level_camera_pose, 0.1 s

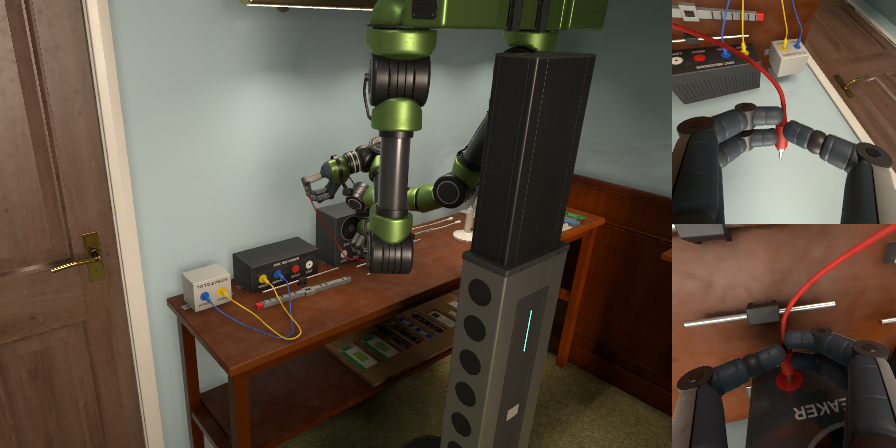R 118 782 1685, -13 99 -6, -79 -14 -60, 1, tips 0 -8 127, 12 8 130, -12 12 131. L -68 457 1364, -70 70 16, -62 -47 -63, 1, tips 0 8 126, 12 -9 130, -12 -12 130. Base. Camera 820, 1 37 93, 100 -2 0
R530695671487599494421486440001t500500500i500500500m500500500 L483614591430570516438453437001t500500500i500500500m500500500 B500500500

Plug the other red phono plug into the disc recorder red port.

R527695674482598500422486439000t500521482i500481486m500478485 L483614591430570516438453437000t500480483i500519487m500521486
